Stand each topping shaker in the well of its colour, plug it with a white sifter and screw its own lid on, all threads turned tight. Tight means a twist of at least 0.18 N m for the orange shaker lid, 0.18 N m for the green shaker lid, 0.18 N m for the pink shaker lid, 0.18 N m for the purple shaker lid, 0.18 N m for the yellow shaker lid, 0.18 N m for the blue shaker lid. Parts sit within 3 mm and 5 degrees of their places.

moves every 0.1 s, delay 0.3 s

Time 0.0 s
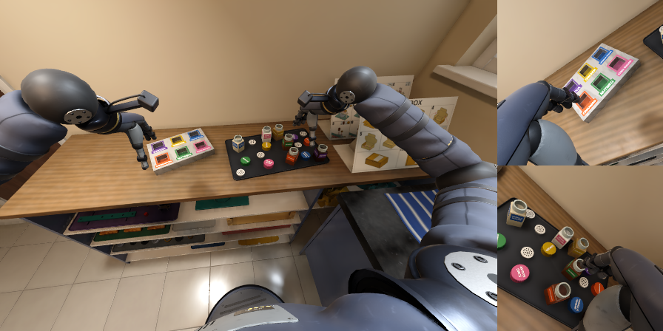C547 R547581366500600500476500597096t515488623i521606624m504606625r487607622l472604602e616565302 L432572334500600500524500403096t515512623i521394624m504394625r487393622l472396602e377555268 E486548

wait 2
Li501500500r500511501l500502501
Li502500500m501500500r500542494l502524507
Li502500500m502500500r502563467l506554496
Lr503550448l507561468
Lr502523457l505538455
Ll501511465
Ll500500486
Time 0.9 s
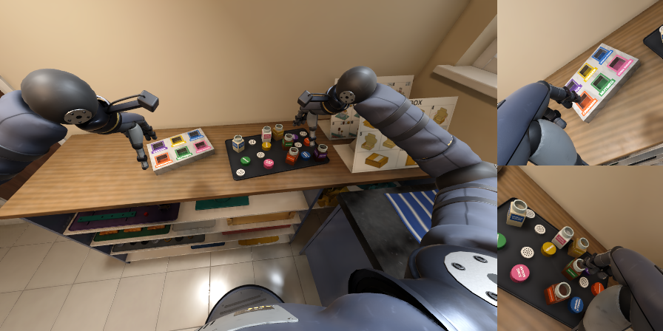C547 R547581366500600500476500597096t515488623i521606624m504606625r487607622l472604602e616565302 L432572334500600500524500403096t515512623i523395624m505394625r488438613l474424609e377555268 E486548

Lr500500498l501500497
R500497500 L500497500r500500498l501500498
R500490500e500491500 L500490500r500500498e500491500
R500482500e500482500 L500482500r500500498e500482500
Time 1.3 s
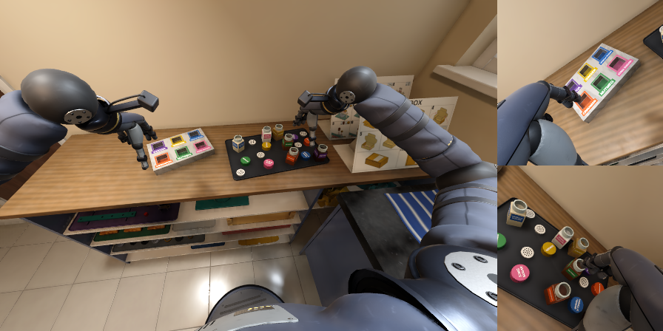C547 R547581366500600500476500597096t515488623i521606624m504606625r487607622l472604602e616565302 L432572334500600500524500403096t515512623i523394624m506394625r490461570l478462563e377555268 E486548

R500477499e500478500 L500477499l500500499e500478500
R500476499e500478501 L500476499r500500499e500478501
R500479500e499480501 L500479500r500499499l500499499e500480501
R500485500e500483499 L500485500e500483499
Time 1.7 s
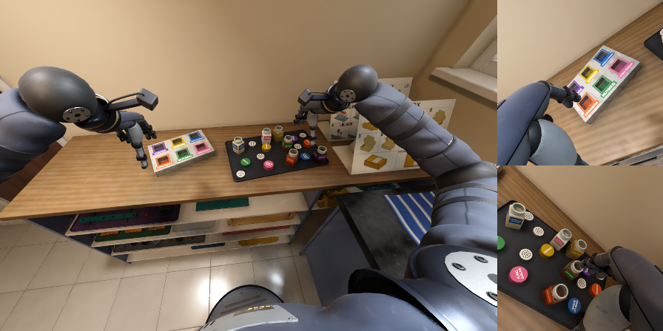C547 R547580366500600500476500597096t515488623i521606624m504606625r487607622l472604602e616565302 L432571335500600500524500403096t515512623i523394624m506394625r490461568l479462561e377555268 E486548

R500492500e501488498 L500492500r500499499e499489498
hold
hold
hold
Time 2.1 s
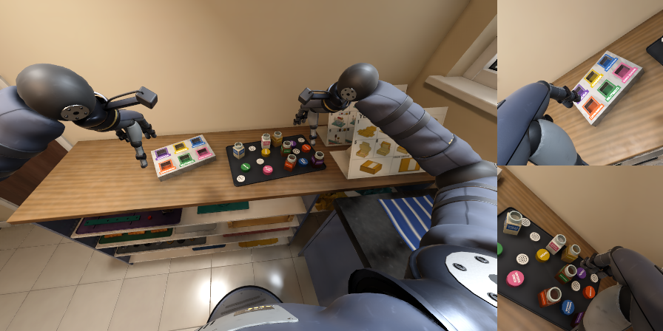C547 R548580366500600500476500597096t515488623i521606624m504606625r487607622l472604602e616565303 L432571335500600500524500403096t515512623i523394624m506394625r490460567l479461560e377555268 E486548

hold
hold
B503500495
B509500484
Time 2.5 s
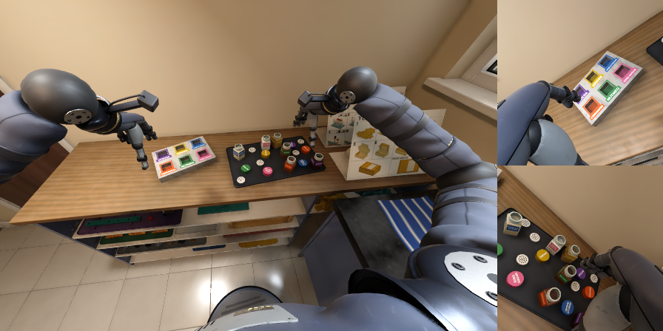C547 R548581366500600500476500597096t515488623i521606624m504606625r487607622l472604602e616565302 L432572334500600500524500403096t515512623i523394624m506394625r490460566l479461560e377555268 E486548

B517500469
L502501504 B525499456
R502502504 B532498446
B536498438
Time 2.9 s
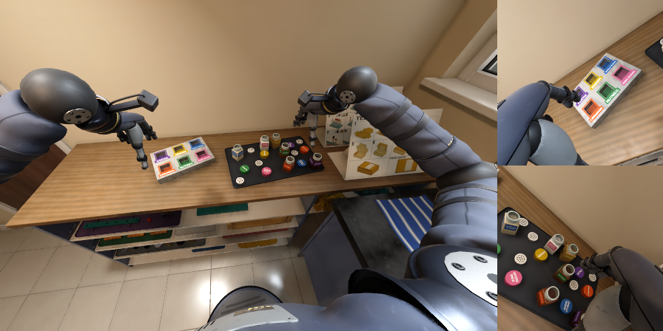C547 R548581366500600500476500597096t515488623i521606624m504606625r487607622l472604602e616565303 L432571335500600500524500403096t515512623i523394624m506394625r490460566l479461560e377555269 E486548

R502501501 B540498433
L501500500 B542497428
B543497426
B542497428
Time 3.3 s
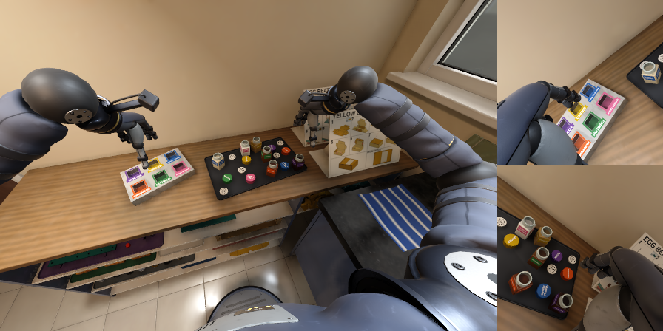C547 R548581366500600500476500597096t515488623i521606624m504606625r487607622l472604602e616565302 L433572335500600500524500403096t515512623i523394624m506394625r490460566l479461560e377555268 E486548

B540497433
B536498438
B531498448
B525499458
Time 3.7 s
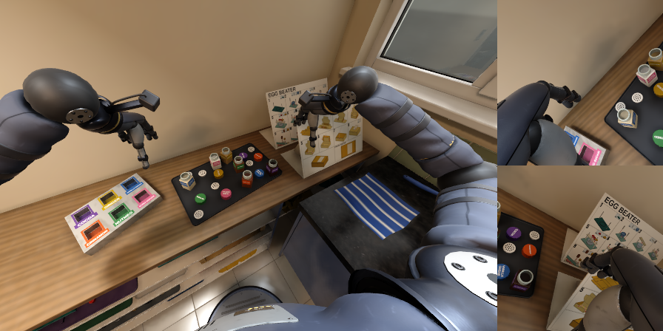C547 R548581366500600500476500597096t515488623i521606624m504606625r487607622l472604602e616565302 L433572335500600500524500403096t515512623i523394624m506394625r490460566l479461560e377555268 E486548

L499498496 B518499470
R499499498 B510499482
R498499498
R498498498 L499499496
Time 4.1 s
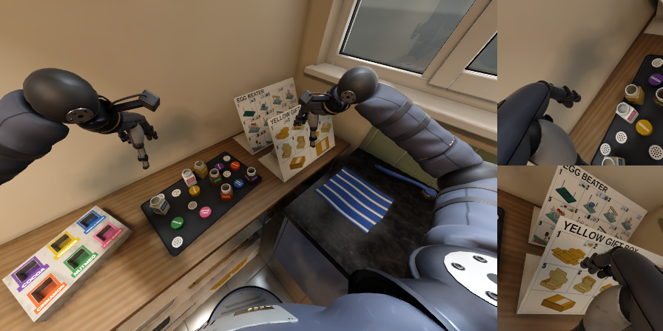C547 R548581366500600500476500597096t515488623i521606624m504606625r487607622l472604602e616565301 L433572335500600500524500403096t515512623i523394624m506394625r490460566l479461560e377555267 E486548

hold
hold
R500501501
hold
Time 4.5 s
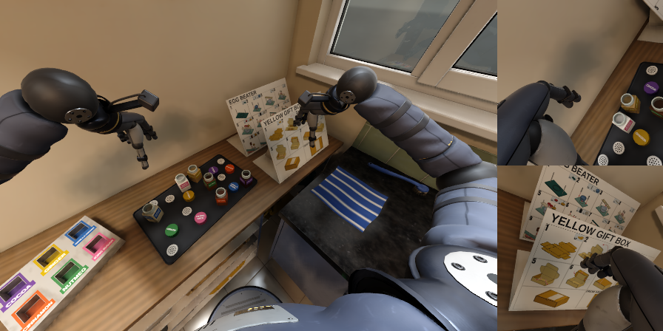C547 R547581366500600500476500597096t515488623i521606624m504606625r487607622l472604602e616565302 L432572334500600500524500403096t515512623i523394624m506394625r490460566l479461560e377555268 E486548

L500500501
hold
hold
hold
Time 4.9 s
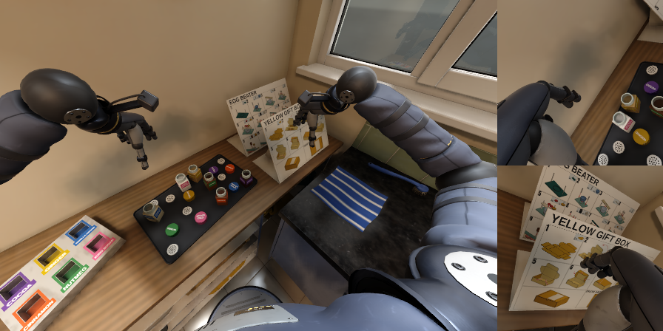C547 R547581366500600500476500597096t515488623i521606624m504606625r487607622l472604602e616565302 L432572334500600500524500403096t515512623i523394624m506394625r490460566l479461560e377555267 E486548

B500500500 E505500
E525501
E557503
E590505
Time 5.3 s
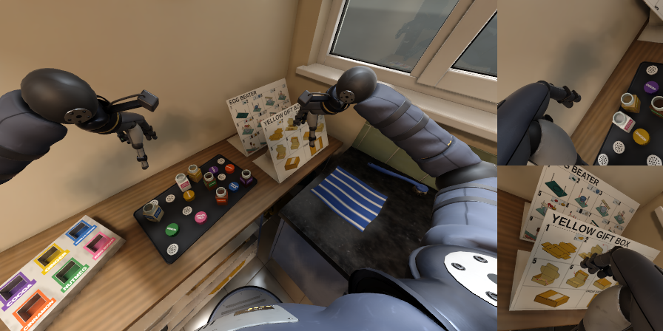C547 R547581366500600500476500597096t515488623i521606624m504606625r487607622l472604602e616565303 L432572335500600500524500403096t515512623i523394624m506394625r490460566l479461560e377555268 E486548

E615506
E625507
E619506
E597505
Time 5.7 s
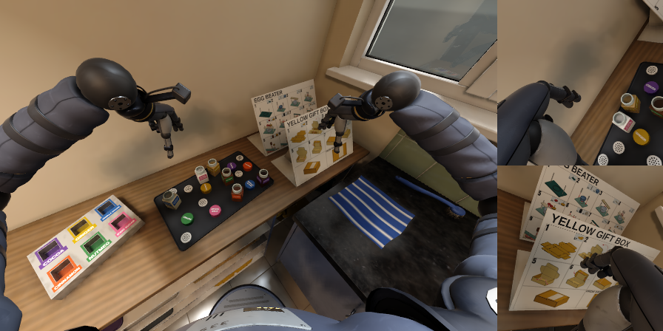C548 R573581354500600500495500600096t515488623i521606624m504606625r487607622l472604602e627565278 L454572346500600500504500400096t515512623i523394624m506394625r490460566l479461560e386555292 E498549

E563503
hold
hold
hold
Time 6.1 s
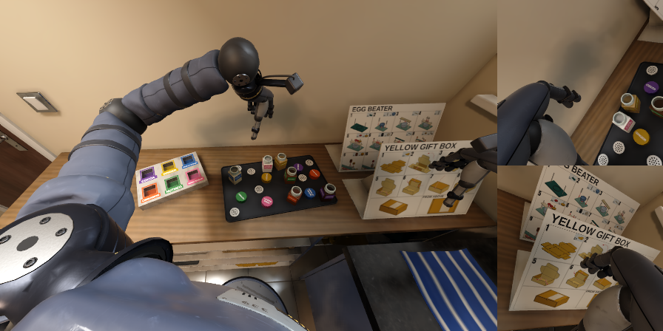C549 R624580304500600500545500589096t515488623i521606624m504606625r487607622l472604602e634564211 L517571355500600500455500411096t515512623i523394624m506394625r490460566l479461560e431554341 E527550

hold
hold
hold
R499498496 L507505497500499500500t500498501i500504501m500502500
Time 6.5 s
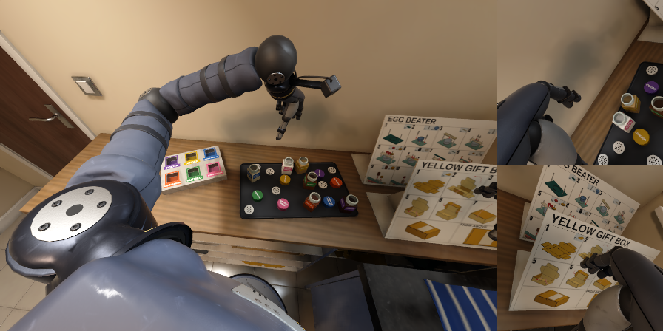C550 R632580289500600500555500584096t515488623i521606624m504606625r487607622l472604602e631564196 L530571353500600500445500416096t515512623i523394624m506394625r490460566l479461560e444554348 E534550

R498496491 L516510493500498500500t500490501i500514501m500511500
R498493485 L525517489500497500500t500489501i501514501m500512500
R499491480 L531523487500496500500t500486501i501511500m500512500
R498490477 L537529485500496500500t500488500i500511500m500512500
R496489476 L542533483500495500500t500488500i500511500m500512500
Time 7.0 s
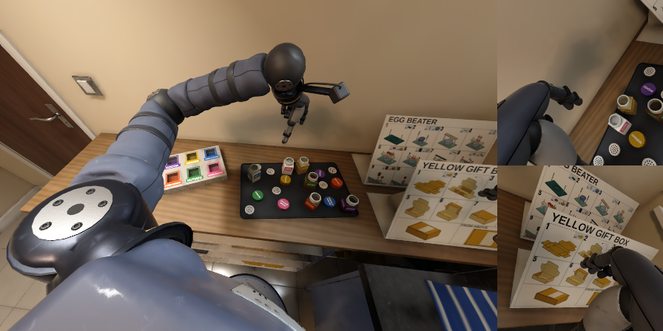C550 R631579287500600500555500584096t515488623i521606624m504606625r487607622l472604602e631564194 L535574351500600500447500415088t515506624i523405626m506401625r490460566l479461560e448555348 E534550

R496489475 L544535482501495500500t500488500i500510500m500512500
R496489475 L544535481501495500500t500495500i500501500m500502500r500500499l500500499e545514490
R496488475 L544535481500495499500t501484498i499507499m500507499r500500497l500500498e543513487
R496488474 L543535482500496499500t500498500i500501500m500503500r500500499l501500500
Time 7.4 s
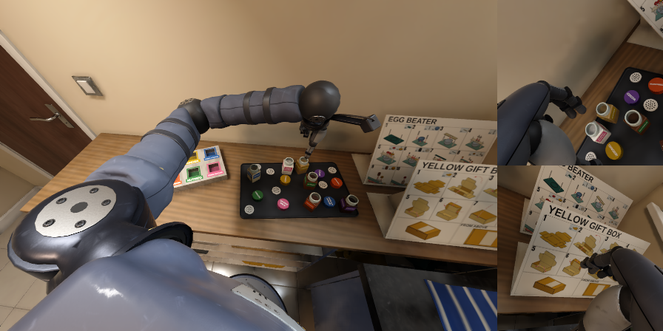C550 R630574277500600500555500584096t515488623i521606624m504606625r487607622l472604602e630559185 L552587344500600499453499412058t515491624i524419626m506416625r490460566l479461560e464561348 E534550

R496488474 L543535482500496500500t500490499i500508499m500508499r500500499l500500499
R496488475 L543535482500495500500t499505500i500498500m501500500r500500501l500500501
R496488476 L543535482501495499500i500498500r500500501
R497489476 L541535483501495499500e537511472
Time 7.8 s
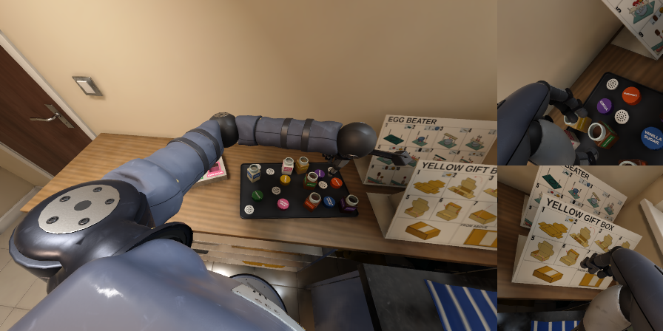C550 R628569265500600500555500584096t515488623i521606624m504606625r487607622l472604602e626551172 L572603336500600500459499409042t516480624i523423625m506423625r490460565l479461559e484568342 E534550

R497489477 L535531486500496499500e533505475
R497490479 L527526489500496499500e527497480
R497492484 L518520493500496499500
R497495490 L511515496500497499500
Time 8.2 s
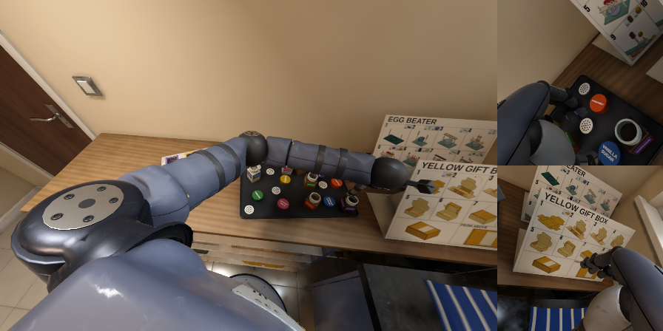C550 R627565255500600500555500584096t515488623i521606624m504606625r487607622l472604602e618540158 L590619329500600500466500406046t515484624i524422625m507423625r490460566l478461560e502574331 E534550

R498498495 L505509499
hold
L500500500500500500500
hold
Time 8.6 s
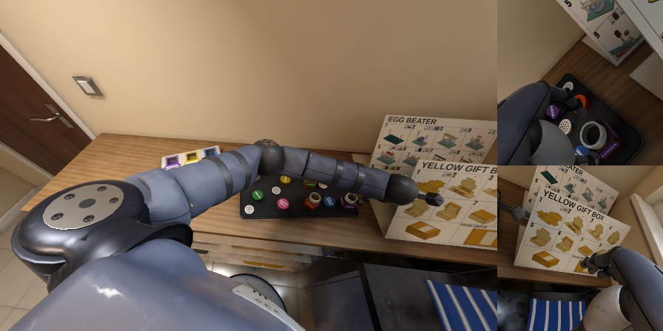C550 R626561249500600500555500584096t515488623i521606624m504606625r487607622l472604602e611534150 L598627326500600500471500404047t515484624i524422625m507422625r490460566l478461560e511574323 E534550

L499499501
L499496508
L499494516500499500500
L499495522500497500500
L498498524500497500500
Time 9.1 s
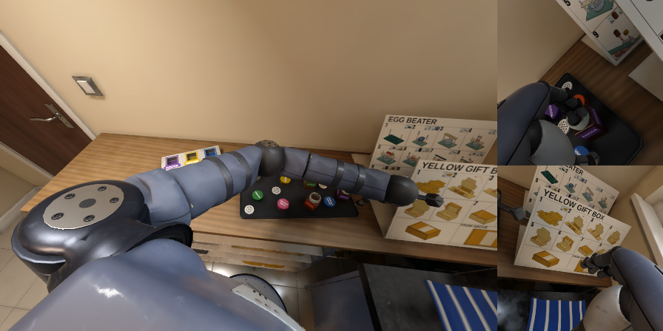C550 R626562248500600500555500584096t515488623i521606624m504606625r487607622l472604602e610533150 L598627326500600500471500404047t515484624i524422625m507422625r490460566l478461560e512575322 E534550

L498503520500498500500
L499507513500498500500
hold
L500501501
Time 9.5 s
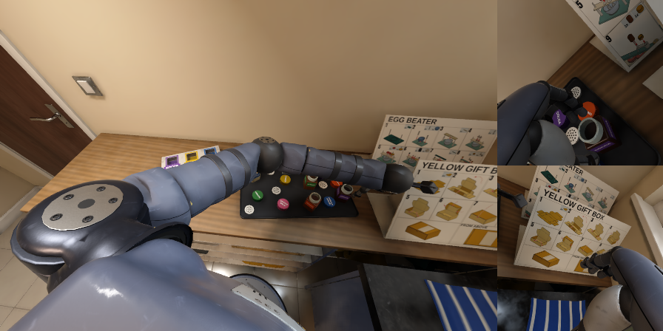C550 R626562248500600500555500584096t515488623i521606624m504606625r487607622l472604602e610533150 L597625334500600500474500404047t515484624i524422625m507422625r490460566l478461560e511573324 E534550

L500500500
hold
L499501500
L500506499
